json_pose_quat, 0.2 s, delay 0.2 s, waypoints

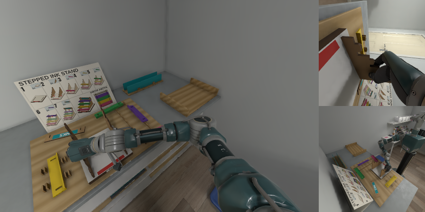R 521 189 79, 73 36 -58, -34 93 16, 0, tips 10 38 123, 22 51 126, 4 54 124, -10 43 57, -20 38 54. Base. Head -21 40. Camera 131 -33 561, 72 -27 -64, -36 -93 0
{"arm": {"position": [0.521, 0.189, 0.079], "rotation": [0.434, -0.120, 0.880, 0.148], "gripper": 0.000, "thumb": [0.010, 0.038, 0.123], "index": [0.022, 0.051, 0.126], "middle": [0.004, 0.054, 0.124], "ring": [-0.010, 0.043, 0.057], "little": [-0.020, 0.038, 0.054]}, "base": [0.000, 0.000, 0.000], "head": [-0.366, 0.692]}

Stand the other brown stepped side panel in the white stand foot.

{"arm": {"position": [0.523, 0.186, 0.079], "rotation": [0.432, -0.111, 0.880, 0.162], "thumb": [0.019, 0.071, 0.107], "index": [0.019, 0.033, 0.118], "middle": [0.005, 0.039, 0.116], "ring": [-0.010, 0.043, 0.056], "little": [-0.019, 0.038, 0.054]}, "base": [0.001, -0.001, 0.000], "head": [-0.349, 0.699]}
